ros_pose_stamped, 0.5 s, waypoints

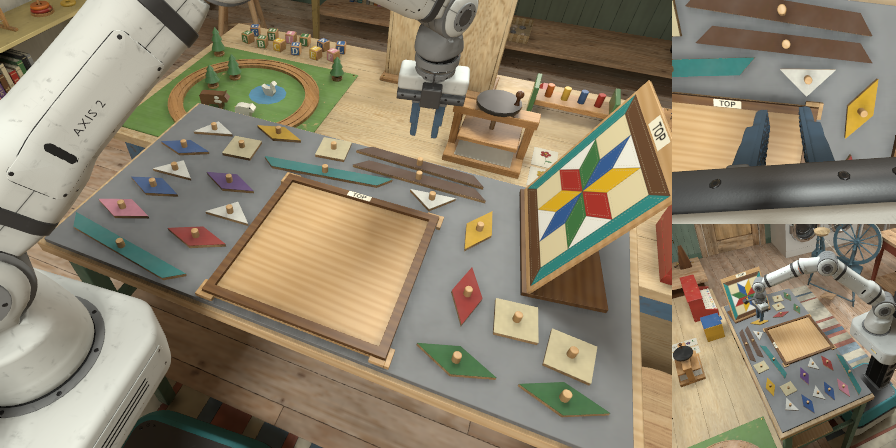R 628 -378 189, 8 1 -100, 10 -100 -1, 27. Camera -98 -437 680, 66 21 -72, 30 -95 1
pose: {position: {x: 0.6275, y: -0.3783, z: 0.1893}, orientation: {x: -0.998, y: -0.050, z: -0.043, w: 0.005}}
gripper: {position: 0.0268}

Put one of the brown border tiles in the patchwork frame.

pose: {position: {x: 0.7366, y: -0.3694, z: 0.0833}, orientation: {x: -0.996, y: -0.065, z: -0.059, w: 0.004}}
